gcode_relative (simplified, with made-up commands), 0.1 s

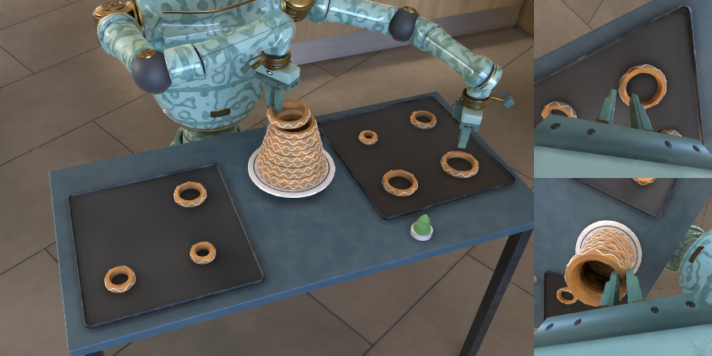R 391 82 220, 0 -1 -100, -82 -57 1, 13. L 500 589 63, 0 -1 -100, 82 -58 1, 24. Base. Camera 1516 -326 1084, -69 24 -68, 32 95 0

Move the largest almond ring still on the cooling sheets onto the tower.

T1 G91 G1 X0.1 Y2.7 Z-0.7 A0.0 B0.0 C0.0 S8.2
T2 G91 G1 X0.3 Y2.3 Z-2.3 A0.3 B-0.5 C0.5 S24.0
